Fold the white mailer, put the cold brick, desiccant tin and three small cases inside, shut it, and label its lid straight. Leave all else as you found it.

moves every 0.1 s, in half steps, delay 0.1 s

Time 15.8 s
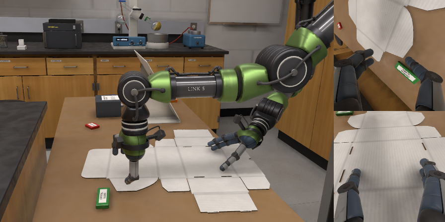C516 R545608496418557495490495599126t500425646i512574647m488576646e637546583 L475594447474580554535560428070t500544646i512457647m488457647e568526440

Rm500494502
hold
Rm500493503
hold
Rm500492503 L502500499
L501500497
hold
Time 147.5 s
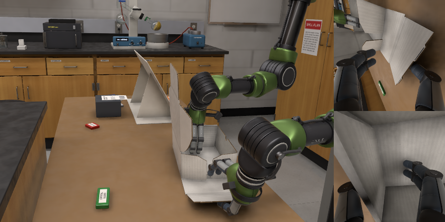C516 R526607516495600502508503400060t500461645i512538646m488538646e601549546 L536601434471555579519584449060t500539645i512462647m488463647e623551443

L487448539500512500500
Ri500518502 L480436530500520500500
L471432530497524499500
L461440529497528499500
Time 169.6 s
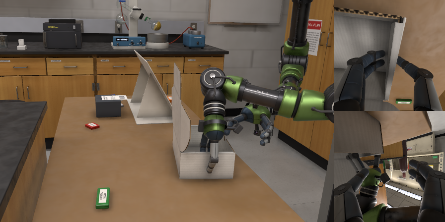C516 R560580477455531416588498452088t500446645i512551647m488551646e633545591 L533602466494600500509500400027t500524644i512479646m488479646e616550454

R487480576468544463500 Lt500530501i500470501m500470501
R476486564461550455500 Lt500522500i500475500m500475500
R472490557456552454500
R471492551452552456500
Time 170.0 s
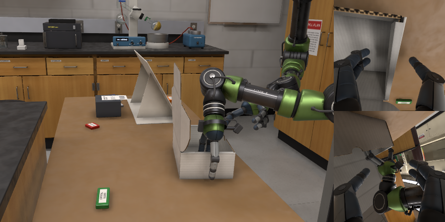C516 R558577490442527423571470436087t500447645i512551647m488551646e636541599 L533602466494600500509500400092t500556646i512447647m488446647e616550454

R472492548451552457500
R472490545450552459500 Lt500501500
R472490543448554460500
R471492542447554463500
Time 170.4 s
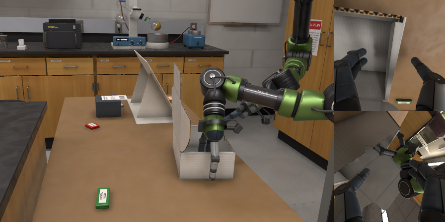C516 R553575498427523436539437433087t500447645i512551647m488551646e639540598 L533602466494600500509500400099t500559646i512442646m488442647e616550454

R471492542448554465500 L502498499
R471492542447556466500 L503480498499500507500
R471492542447556467500 L504458500498500517500
R472494541447558467500 L507430501497500531500
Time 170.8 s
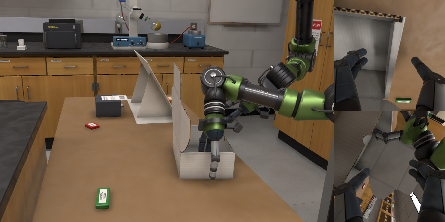C516 R547574505414523454505414449087t500447645i512551647m488551646e642541595 L533600466493600500509500400100t500559646i512442646m488442647e616550454

R473494542448558469500 L507410501498498542500
R475496541449558471500 L507410508503484551500
R475496541449560471500 L506422515511468553500
R477498540451560470500 L504442523520454553500
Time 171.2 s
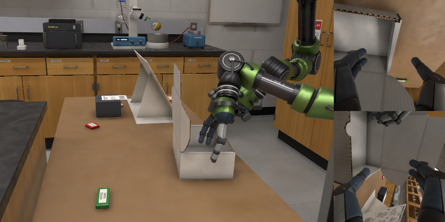C516 R542573513407528476477405480087t500447645i512551647m488551646e644542590 L533587467469595499513503401100t500559646i512442646m488442647e624551452

R477498540451562470500 L501458527526446552500
R478498539453562469500 L498468529531440551500
R480498538453564469500 L498474529533440550500
R484498537455564468500 L498476529536440549500
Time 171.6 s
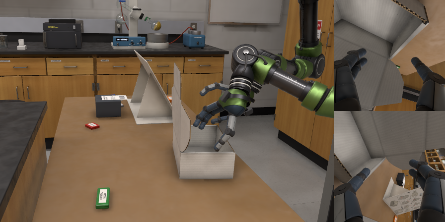C516 R538573520409541500460410518087t500447645i512551647m488551646e645545583 L532579471443582498538524411100t500559646i512442646m488442647e631551449

R485500536456564467500 L500480530538440548500
R485502536458564466500 L500482530541440548500
R485502536458564466500 L503484530541440546500
R486504537460564465500 L505488529545440544500
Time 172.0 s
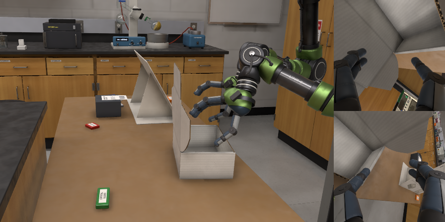C516 R536574527422560519457428554087t500447645i512551647m488551646e642547574 L531576476424564490554554435100t500559646i512442646m488442647e634551447

R488506536460564465500 L508490530548442542500
R488508536460564465500 L510494531551442538500
R488508536460564465500 L513496532553442534500
R488510536459564463500 L515496531556442531500
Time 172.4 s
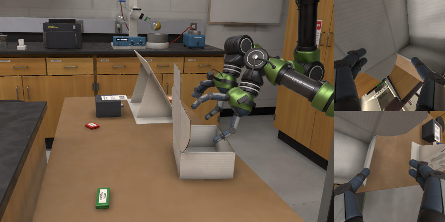C516 R534576533445579527471451582087t500447645i512551647m488551646e636550566 L532574481416550478554579472100t500559646i512442646m488442647e635551446

R489510538459564463500 L518496531557440528500
R489510538459564463500 L519494533558440522500
R489510538460564465500 L520492532558440518500
R489508538460564465500 L520490532559440515500
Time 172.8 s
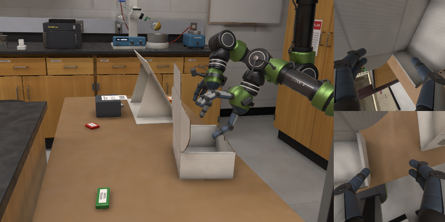C516 R532578539472594522497477597087t500447645i512551647m488551646e628551560 L534573486418546465543589517100t500559646i512442646m488442647e635551446

R491506537460560465500 L522488531560440513500
R494504531464552472500 L522488531562440509500
R495502524471540477500 L524488530562440504500
R499500514482526487500 L524488530561440503500
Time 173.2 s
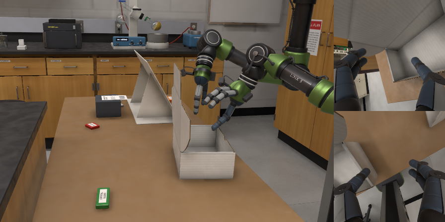C516 R531579544495600505526496596087t500447645i512551647m488551646e620551558 L538572491429554455524578557100t500559646i512442646m488442647e633551448

R499500507 L523488529559440499500
L522490527560438496500
L519490526560438492500
L519490526559438490500
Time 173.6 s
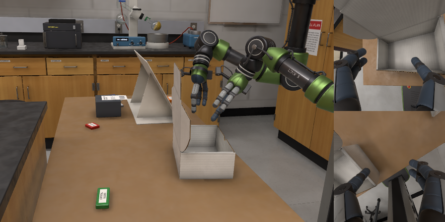C516 R531580546500600499534501594087t500447645i512551647m488551646e619551558 L542570496445570454499554584100t500559646i512442646m488442647e631551450

L518492524558438488500
R502498499 L517494523557438487500
L514496522557438487500
L511496519556438485500
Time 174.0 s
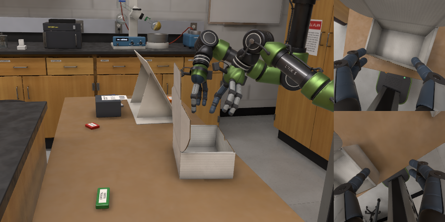C516 R531580546500600500534501594087t500447645i512551647m488551646e619551558 L545569500465587465469525592100t500559646i512442646m488442647e629551451

L508496518555440483500
L504496516546448484500
L502496512536458487500
L502498508523474492500
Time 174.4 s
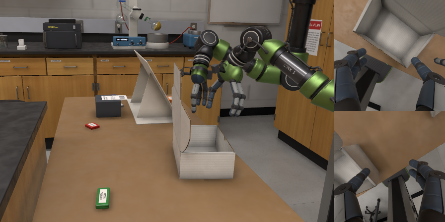C516 R531580546500600500534500594087t500447645i512551647m488551646e619551558 L546569503483597483442504581100t500559646i512442646m488442647e628551451

hold
hold
hold
hold
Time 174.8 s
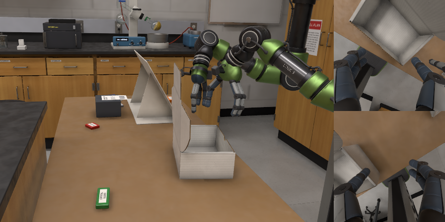C516 R531580546500600500534500594087t500447645i512551647m488551646e619551558 L546569504486598489435500576100t500559646i512442646m488442647e628551451

hold
hold
L503498498
hold
hold
L503500498
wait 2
B500499500
B499495501
B498490503
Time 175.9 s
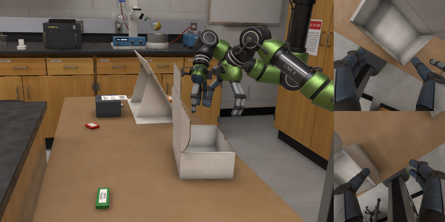C516 R531579546500600500534500594087t500447645i512551647m488551646e619551558 L546569504486598489435499576100t500559646i512442646m488442647e629551451

B497485504
B497481505
L502498503 B496476507
B495471508
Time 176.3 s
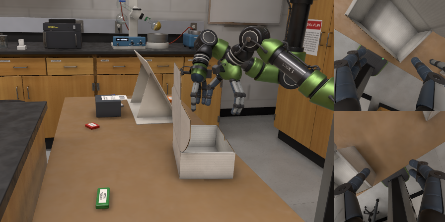C516 R531579551500600500533500594087t500447645i512551647m488551646e619551564 L547569510487598489434499575100t500559646i512442646m488442647e630551457

B494466509
B493462510
B493457511
B492453512
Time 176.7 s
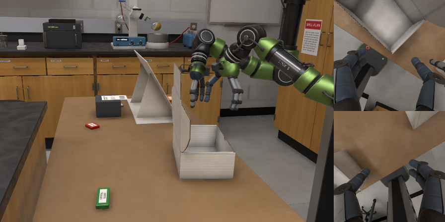C516 R530579564500600500530500595087t500447645i512551647m488551646e618551578 L548569523487598489432499573100t500559646i512442646m488442647e632551471

B492450514
B491447515
B491443515
B490440516
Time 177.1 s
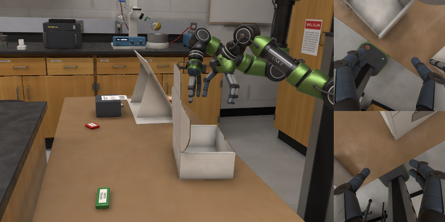C516 R529580582500600500526500597087t500447645i512551647m488551646e616551599 L548569542487598488429499570100t500559646i512442646m488442647e634551493

B490438517
B489436517
B489433518
B489432518
